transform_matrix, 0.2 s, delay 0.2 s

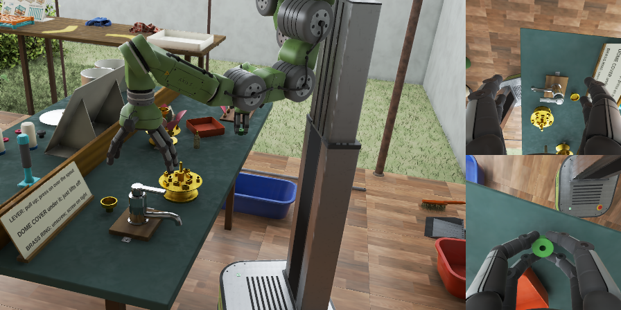R 147 -364 35, 1 1 -100, 1 100 1, 8, tips 19 -13 145, 18 11 145, -18 9 144, -18 -10 145. L 500 436 293, 0 0 -100, 96 -28 0, 126, tips 18 74 147, 18 -74 147, -18 -74 147, -18 74 147. Base. Camera 422 1431 796, -12 -89 -43, -99 11 6
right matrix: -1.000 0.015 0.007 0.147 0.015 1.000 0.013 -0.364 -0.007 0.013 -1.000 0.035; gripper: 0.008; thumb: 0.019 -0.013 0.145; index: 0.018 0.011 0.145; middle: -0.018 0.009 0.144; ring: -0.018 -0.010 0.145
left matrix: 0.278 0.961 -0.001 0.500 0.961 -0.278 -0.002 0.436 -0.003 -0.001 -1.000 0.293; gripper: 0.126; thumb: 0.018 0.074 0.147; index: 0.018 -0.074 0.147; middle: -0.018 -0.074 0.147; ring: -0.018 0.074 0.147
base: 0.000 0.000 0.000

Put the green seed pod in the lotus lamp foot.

right matrix: -0.994 0.003 0.107 0.210 0.030 0.969 0.244 -0.366 -0.103 0.246 -0.964 0.088; gripper: 0.000; thumb: 0.019 -0.003 0.141; index: 0.018 -0.005 0.137; middle: -0.018 -0.003 0.139; ring: -0.018 0.004 0.138
left matrix: 0.278 0.961 -0.001 0.500 0.961 -0.278 -0.002 0.437 -0.002 -0.001 -1.000 0.293
